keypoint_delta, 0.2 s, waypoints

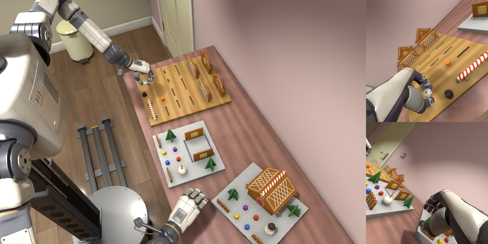R -33 959 360, 38 74 56, 43 -67 60, 30, tips 15 24 124, 21 69 126, 4 69 125, -12 70 122, -27 72 109. L -258 1005 980, 0 100 0, -98 0 -19, 19, tips 15 -28 124, 24 -60 126, 6 -64 125, -10 -41 60, -22 -40 54. Base. Camera 1070, -6 81 59, 100 7 0

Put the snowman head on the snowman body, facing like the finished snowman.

R500500500498503497502497503t500499500i500499500r500501500l500500500 L501490498514500503484500497t502493499i499505498m500502500r500500500l500500499 B500500500
